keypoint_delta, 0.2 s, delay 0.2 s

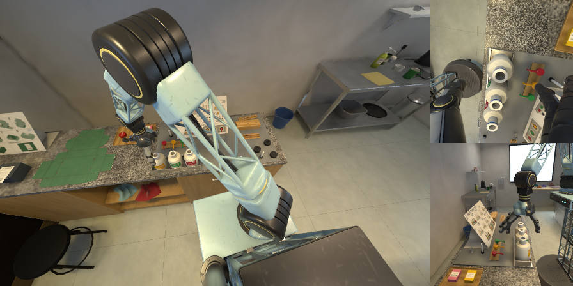R -368 722 463, 1 100 2, -22 -1 98, 146, tips 0 -86 177, 30 124 157, 0 83 179, -30 124 157. Base. Camera 940, 0 81 58, 100 0 0

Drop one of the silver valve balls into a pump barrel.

R530461558503500529494500470t500513499i500500500m500483499r500501500 B500500500
